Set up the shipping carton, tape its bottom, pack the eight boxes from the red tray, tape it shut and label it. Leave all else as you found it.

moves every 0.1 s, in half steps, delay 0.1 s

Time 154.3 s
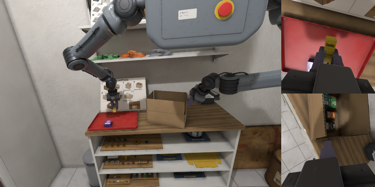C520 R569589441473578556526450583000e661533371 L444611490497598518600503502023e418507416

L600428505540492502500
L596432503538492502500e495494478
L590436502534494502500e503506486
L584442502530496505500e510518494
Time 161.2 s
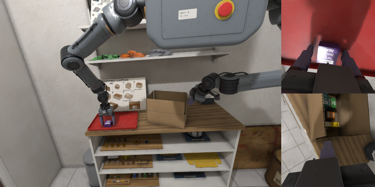C520 R569589441473578556526450583000e661533371 L431632463500600500600500498076e418508413

L500500500500500500460
L500500500500500500460
L500500500500500500460
hold
hold
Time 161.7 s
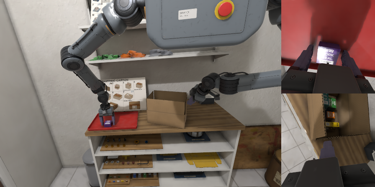C520 R569589441473578556526450583000e661533371 L431632463500600500600500497065e418508413

L500500500500500500460
L500500500500500500460
L500500500500500500490
L500492500500500500490
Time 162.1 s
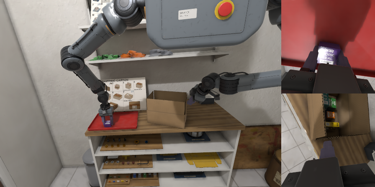C520 R569589441473578556526450583000e661533371 L431632463500600500600500497048e418508413

L500452500500500500490
L498418502
L496440500
L500480500
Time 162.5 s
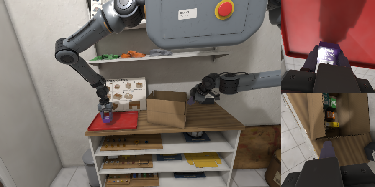C520 R568589441473578556526450583000e661533371 L430621463500600501600500497048e414499413

hold
L502500500
hold
hold
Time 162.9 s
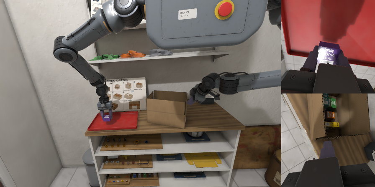C520 R569589441473578556526450583000e661533371 L431620463500600500600500497048e413497413

hold
hold
L541470522516496503500
L586440544534492504500
L605428553540490504500e486460501
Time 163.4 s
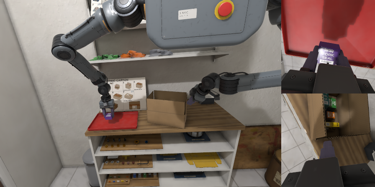C520 R569589441473578556526450583000e661533371 L437615466498600509600502500048e412495413

L605428553542490502500
L603428553542490502500
L600428549540490504500
L596432547538492504500
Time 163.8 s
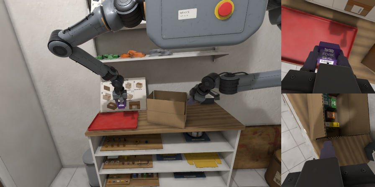C520 R569589441473578556526450583000e661533371 L460599477494592539600503508048e410490412

L590436544536494502500
L588442538528498505500
L588446532518504507500
L591450528512508509500
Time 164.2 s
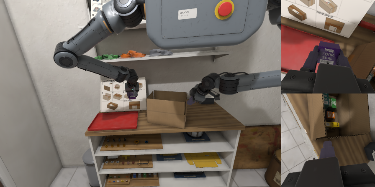C520 R569589441473578556526450583000e661533371 L480586486490581558599503512048e415503408

L601454521501516512500
L609458515489526515500
L611464509481532517500
L604474501473534517500
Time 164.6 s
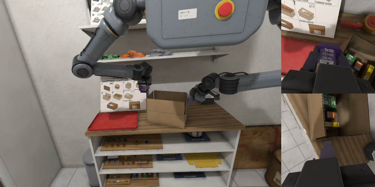C520 R569589441473578556526450583000e661533371 L503576490491581558599513496048e426518417

L598494495467534516500
L590518494463530512500
L568550499460522506500
L546588498458512498500
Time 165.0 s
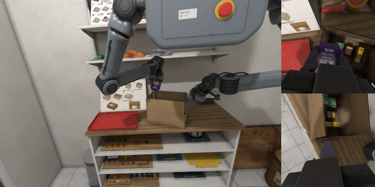C520 R569589441473578556526450583000e661533371 L523576489494593537593519469048e455541412

L530616491456506494500
L520630491458502492500
L514628493470500493500
L508620496484500497500
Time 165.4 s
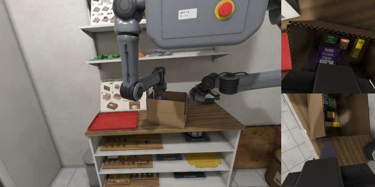C520 R569589441473578556526450583000e661533371 L530602487499600505592502461048e485549405

L500592498
L498560500500500500516
L496530502
hold
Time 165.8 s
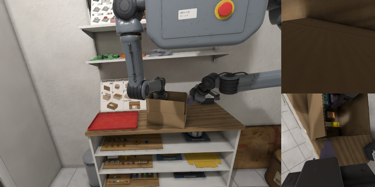C520 R569589441473578556526450583000e661533371 L530620486500600499592500461048e493549406

hold
hold
hold
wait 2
R505504512497504512500 L502446496504496500500
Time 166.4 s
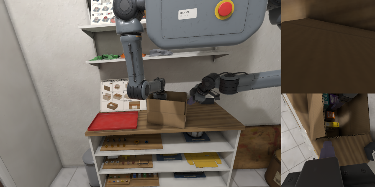C520 R569589441473578556526450583000e661533371 L530620487500600500592500461064e493549406

R511508523491508522500 L504396490512492499500
R515510525489508525500 L507388480526486499500
R511510521489508525500 L508398466538480498500
R509510520489508525500 L508408462542478498500
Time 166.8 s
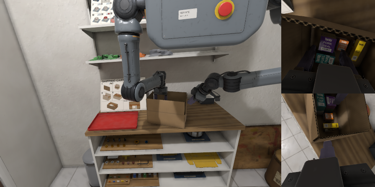C520 R571590446464577553537459583000e667528372 L531600484500599515595505469064e476548401

R509508522489506523500 L505416472540480494500
R511508523489506523500 L497428488534482492517
R511508519491506520500 L483452517521492489500
R511508519491506520500 L474470547513502483500
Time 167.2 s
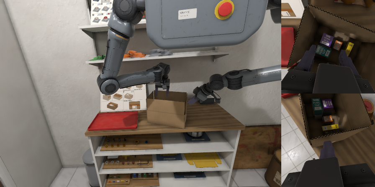C520 R573592450455574550547472584000e670526374 L532584479500592540598507483064e452539417

R511506516491506518500 L473484553511506483530
R513506515493506516500 L467496556509508488500
R509504518493506516500 L463502560506508490500e651530395
R509506518493506518500 L466514550504506490500e641516441
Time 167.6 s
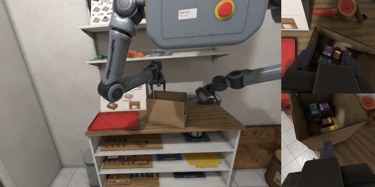C520 R575594454447570548554484583000e671524375 L526580490512587547598498480087e467545392

R509506524493506522500 L479544531504504494500e575504474
R511506523491508522500 L490570508
R509506514493506514500 L496552500
hold
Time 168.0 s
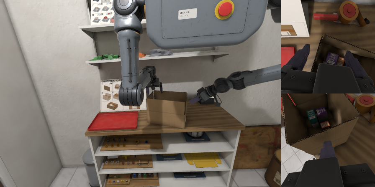C520 R578595458439564547560499580000e672524377 L521590497517586548597493476094e485547384

hold
hold
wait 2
R498500500
hold
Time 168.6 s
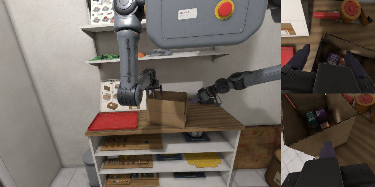C520 R578595459438563547560500580000e672524377 L521591497517586548597494477094e485547384

hold
hold
R471494511 L525498489494502502500
R443490523 L551496478488504505500
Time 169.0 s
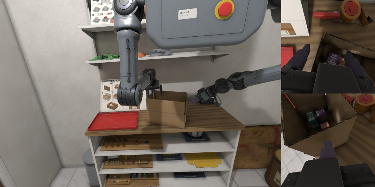C520 R577595459438563547561500580000e672524377 L522591497517586548597494477094e485547384

R433498527 L559504473480508509500
R437510527 L561514471475512513500
R441524527 L559524471473512513500
R445540523 L549532474473510511500
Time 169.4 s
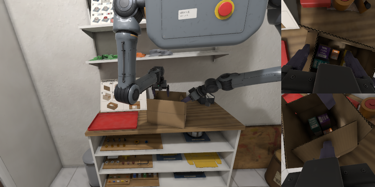C520 R562598465438564546560500580000e660533384 L536594490511595530595498470094e481549397

R457548518 L545544474473510511500
R467548514 L541556476471512511500
R480538509 L529564483474510509500
R490526502 L521566485478508507500
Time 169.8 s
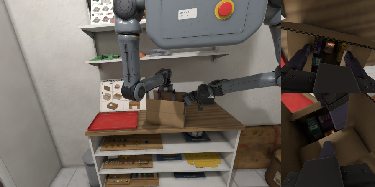C520 R556606468438563547560500580000e653538386 L543603486504599512593500464094e487549404

R498516500 L512544489
L506516496496502500500
hold
hold
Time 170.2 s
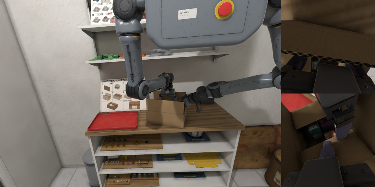C520 R554608468438563547560500580000e651539387 L544610485501600505592501461094e492549407

R537484478
R572462459e574458464
R586454448 L504502498
R567454445502502500512
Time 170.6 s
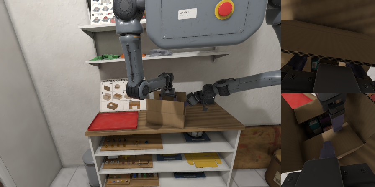C520 R565603463439563547561500580000e658535383 L544610485501600505592501461094e493549407

R533462432508506498500
R500470420514510495525
R478476409516512495500
R469478405518514495520
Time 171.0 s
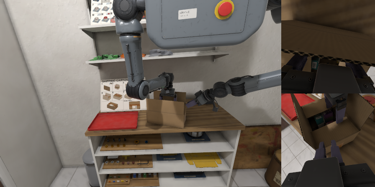C520 R569595447443561554564493576024e668527369 L545610485501600505592501461094e493549407

R469478405518516493500
R467478405518516493513
R464482416516516493500
R457486436514514495509
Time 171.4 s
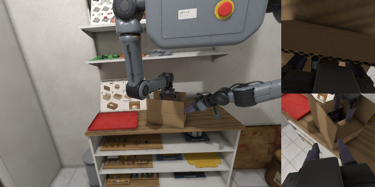C520 R562590426452556567572481567051e662527351 L545610485502600505592501461094e493549407

R441496479510508498500
R425508520504504498509e422548502
R414514546e413556524
R410516552500500500508
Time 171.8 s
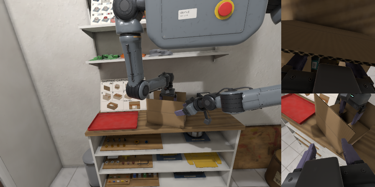C520 R548590425457553573575476562069e647533343 L545610485502600505592501461094e493549407

R410516552
R418516550
R449508530
R484502509
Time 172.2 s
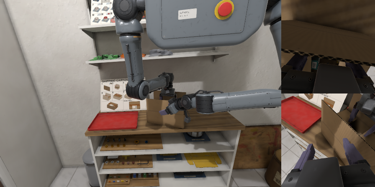C520 R529593437457553573575475561077e627543350 L545610485502600505592501461094e493549407

hold
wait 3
R502500498
hold
R502500498
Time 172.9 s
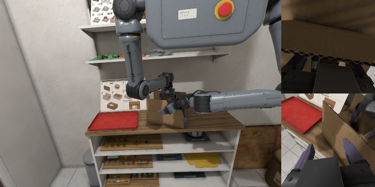C520 R529594436457553573575476562077e625544351 L545610485502600505592500461094e493549407

hold
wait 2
R511496525
R522494549
R527500559
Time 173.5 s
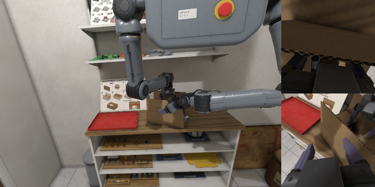C520 R530593440457553573575476562077e625544352 L545610485502600505592500461094e493549407

R525512553500502500500
R525526553
R522540549
R520552539
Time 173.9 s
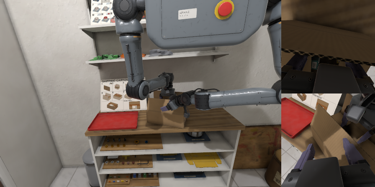C520 R535596451458552574575475561076e628545358 L545610485502600505592500461094e493549407

R515556527
R513556519
R509550514 L500496498502500498500
R506532508 L498462496512500493500
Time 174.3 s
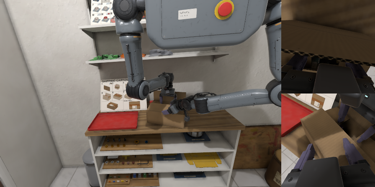C520 R538606458458552574575475561077e627547364 L545610485502600505592500461094e493549407

L494426494522500491500
L492410494527500489500
L496412502527498489494
L505424522529498489500
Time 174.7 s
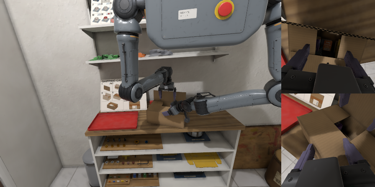C520 R538608459458552574575475561077e626547365 L544594484509597522592500461094e485549401

L514438545531500486486
L521452561531500486500
L525466567527500489500
L528496573518500493500
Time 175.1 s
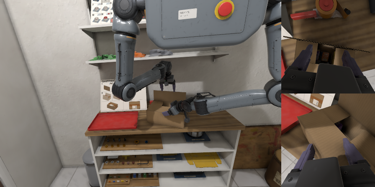C520 R538608459458552574575475561077e626547365 L547582494518589543592500462080e476548405

L527524567508500496500
L513542529502500498500
L493548486498500500500
L480536457496500502500
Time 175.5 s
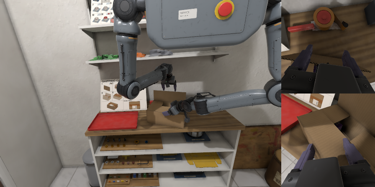C520 R539608459458552574575474561077e626547365 L551587504520586547592500462080e481548411

R500508496 L477520447496500502500
L477518441492500502500
L477522441488500505500
L477528445488500505500
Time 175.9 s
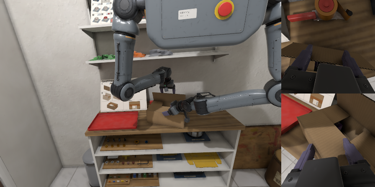C520 R538608459458552574575475561077e626547365 L546591494518588544592500462080e474548405

L482536451488500505500
L484548457488500505500
L486552467488500505500
L491554476488500505500
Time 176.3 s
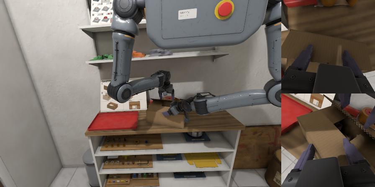C520 R538608459458552574575475561077e626547365 L543599485516591538592500462080e472547399

L495550484490500504500
L498532492
L500514494
hold
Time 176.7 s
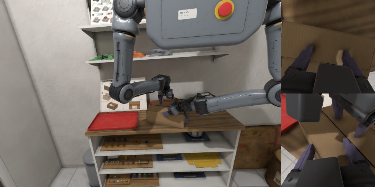C520 R538608459458552574575474561077e626547365 L542607483514593534592500462080e474548397

hold
R497482480498498500500e514496495 L502474506502498498500
R490456464498496500500 L507446518508498496500
R484452457 L514442537514498495500
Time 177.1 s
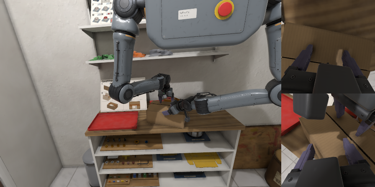C520 R538605456457552574574474562077e627547365 L542602484515592535593499463080e474548397

R484456455 L516446549514500495500
R501452442 L498434544508500498500
R525450431500500500504 L475424525504500498497
R544460426504500502500 L448442506510498496500
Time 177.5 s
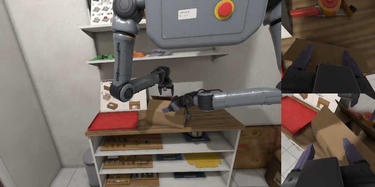C520 R537594445456553573574475562077e631544357 L543588493517589543593500463080e474548402

R556474421510498502507 L426472492520498493500
R564484419512498501500 L409496480529498489500
R570486417514498501503 L401510473533496486494
R572486416516498501500 L394514469535496484500
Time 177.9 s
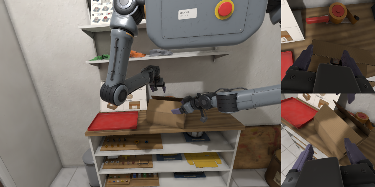C520 R550588427455548576573472562087e645536346 L526583491522579557594499465072e468545386

R572488416516500501504 L392514469537498484496
R570488417514500503500e561442477 L394514469537498484500
R572486416514498503503 L394514469537496484497
R572486418516498501500 L396512469537496484500
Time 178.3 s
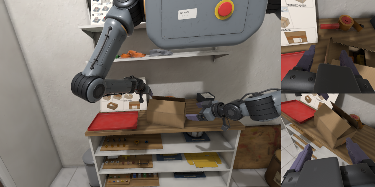C520 R565585409454539580573466559094e659522339 L502586484529558576594497466064e451531366

R566488421514500501500 L394512467535496486496
R540492450508500502500 L392512467535496486500
R513498483 L400510471535498486500
R500500502502500500500 L439504483524498491500
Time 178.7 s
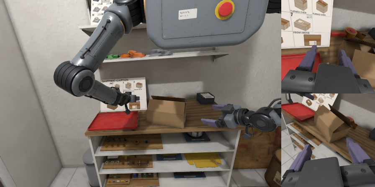C520 R577583395453532582573462557094e667512335 L479589477532533589595495468060e445520356

L482500493
L502500500
L502500502
hold
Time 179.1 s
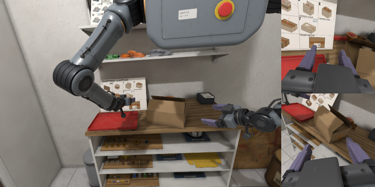C520 R576583396453532582573462557094e667512335 L474589475532526591595495468060e445519355

hold
R500502500 L502500502
L502502502
hold
L502500500
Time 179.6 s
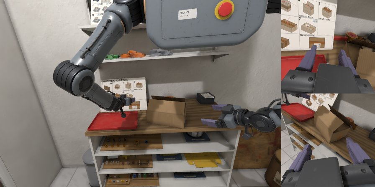C520 R576583396453532582573462557094e667512335 L474590476532526591595495468060e445520355

hold
hold
B502498503
B509492511
